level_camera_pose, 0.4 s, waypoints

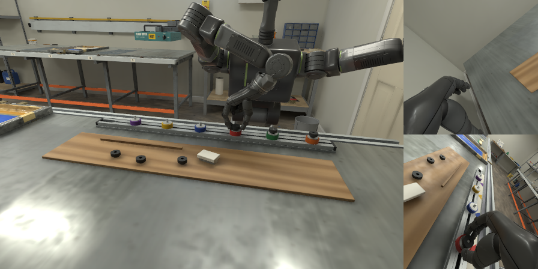R 121 292 704, 0 100 0, -94 0 35, 25, tips 15 26 124, 24 68 125, 7 66 125, -10 43 56, -22 42 50. L 563 4 580, 0 100 0, 20 0 98, 96, tips 15 12 123, 21 -106 124, 4 -106 125, -13 -107 122, -28 -104 102. Base. Camera 337, 1 42 91, 100 -2 0
R530573426500600500406500535025t500500500i500500500m500500500r500500500l500500500 L641501395500600500520500598096t500500500i500500500m500500500r500500500l500500500 B500500500

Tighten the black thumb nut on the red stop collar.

R530573426500600500412500453030t500499500i500502500m500503500r500498503l501498504
